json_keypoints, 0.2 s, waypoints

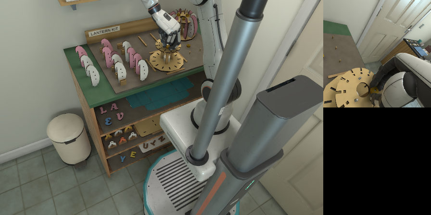R 539 -64 1007, 1 0 -100, -79 -61 0, 12, tips 18 48 176, 34 80 178, 9 83 177, -14 61 79, -31 59 72. Base. Camera -336 526 1699, 55 -37 -75, -49 -87 7
{"arm": {"points": [538.2, -63.5, 1126.6, 551.7, -54.1, 1006.7, 526.2, -73.7, 1006.6], "thumb": [18.1, 48.0, 175.8], "index": [34.2, 80.0, 177.5], "middle": [9.1, 82.9, 177.5], "ring": [-14.0, 61.1, 79.2], "little": [-31.2, 59.2, 72.3]}, "base": [0.0, 0.0, 0.000]}

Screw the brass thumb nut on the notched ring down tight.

{"arm": {"points": [538.4, -63.7, 1126.8, 546.9, -58.1, 1006.8, 531.0, -70.3, 1006.7], "thumb": [33.1, 72.0, 167.8], "index": [31.6, 70.8, 173.9], "middle": [8.1, 71.7, 172.5], "ring": [-14.3, 60.8, 79.0], "little": [-30.7, 59.2, 72.3]}, "base": [0.1, -0.1, 0.000]}
